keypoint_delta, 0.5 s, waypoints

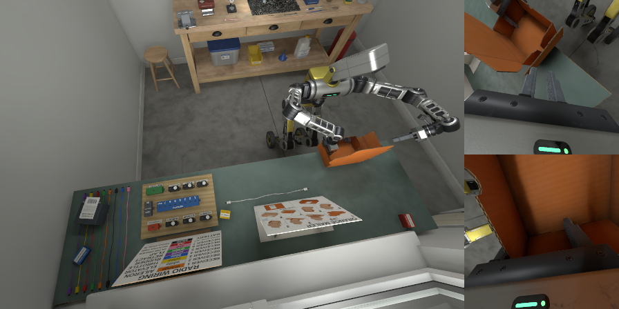R 620 1066 501, 15 99 0, 12 -2 -99, 79. L 946 907 487, -65 76 1, 63 54 55, 20. Base. Camera 1941, 0 92 40, 100 0 0

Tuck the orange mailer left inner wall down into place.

R499508498498497510498502501 L489529531544524464527526497 B500500500
